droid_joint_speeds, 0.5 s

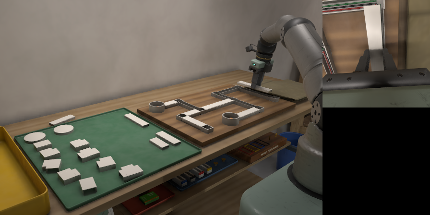R joints 45 68 0 37 6 70 -47, 581 -514 75, 15 0 -99, 0 -100 -1, 29. Torso joints 513. Camera -166 642 477, 72 -58 -37, -63 -78 1

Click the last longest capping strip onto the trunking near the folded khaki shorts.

[0.03, 0.10, 0.00, -0.16, 0.00, 0.06, -0.02, 0.82, 0.000]
